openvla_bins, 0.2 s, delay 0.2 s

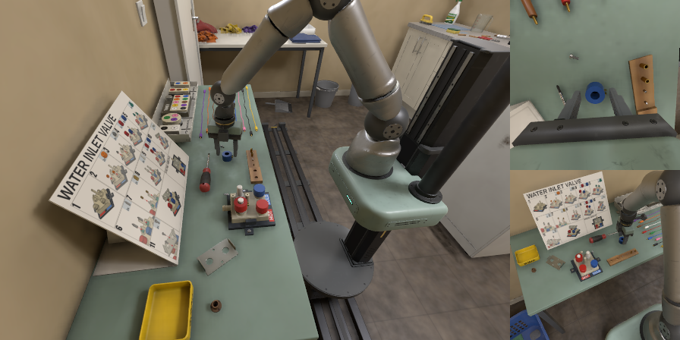R -103 -65 857, -3 75 67, 100 8 -4, 52. Base. Camera 1379, 3 -74 -67

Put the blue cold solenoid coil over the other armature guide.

128 128 128 128 128 128 121 128 128 128
